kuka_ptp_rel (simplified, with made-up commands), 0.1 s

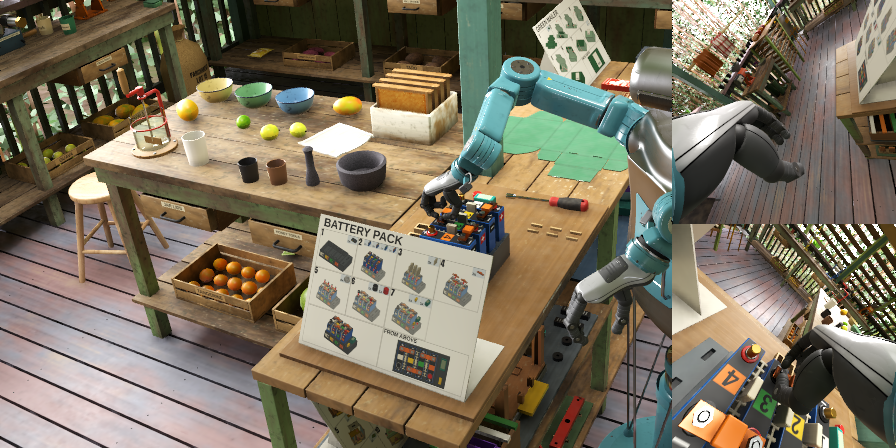R joints 122 39 -114 105 70 -87 107, 551 -240 1031, 0 0 -100, 75 -66 0, 2, tips 15 34 107, 18 59 109, 6 44 66. L joints 6 106 30 105 99 -77 24, 449 432 1195, 0 0 -100, -100 -1 0, 43, tips 15 -18 125, 21 -76 126, 5 -76 126. Torso joints 288. Base. Camera 882 1382 2036, -4 -86 -51, -98 12 -12

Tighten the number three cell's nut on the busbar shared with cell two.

R: PTP_REL {A1 0.56, A2 -1.75, A3 -0.76, A4 -1.85, A5 2.20, A6 -1.67, A7 3.67}
R: GRIP(0.2)
L: PTP_REL {A1 0.18, A2 0.03, A3 0.09, A4 -0.07, A5 0.10, A6 -0.19, A7 -0.05}
SET_torso({t1 -1.2})
